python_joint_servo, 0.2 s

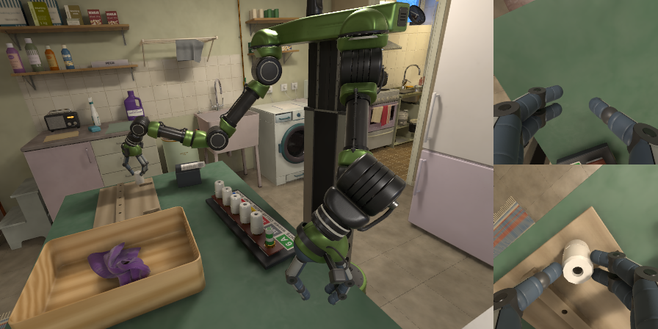R joints 28 36 76 -12 -74 -163, 647 -547 67, 0 0 -100, -70 72 0, 32, tips 0 -24 144, 12 25 146, -12 25 146. L joints 33 34 90 39 -104 125, 599 470 114, 0 0 -100, 77 -63 0, 30, tips 0 24 145, 12 -23 147, -12 -23 147. Torso joints 593. Base. Camera 902 685 529, -55 -74 -38, -78 62 -7
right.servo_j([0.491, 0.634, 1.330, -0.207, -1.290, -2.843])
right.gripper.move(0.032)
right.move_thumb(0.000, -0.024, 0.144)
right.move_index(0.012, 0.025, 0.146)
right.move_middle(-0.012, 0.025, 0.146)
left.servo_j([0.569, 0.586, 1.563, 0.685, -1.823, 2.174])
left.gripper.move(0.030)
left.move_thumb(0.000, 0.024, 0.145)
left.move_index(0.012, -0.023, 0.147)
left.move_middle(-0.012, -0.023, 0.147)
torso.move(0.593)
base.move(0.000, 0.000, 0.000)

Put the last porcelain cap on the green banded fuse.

right.servo_j([0.491, 0.634, 1.329, -0.207, -1.288, -2.843])
right.gripper.move(0.034)
right.move_thumb(0.000, -0.025, 0.145)
right.move_index(0.012, 0.024, 0.147)
right.move_middle(-0.012, 0.026, 0.147)
left.move_thumb(0.000, 0.024, 0.146)
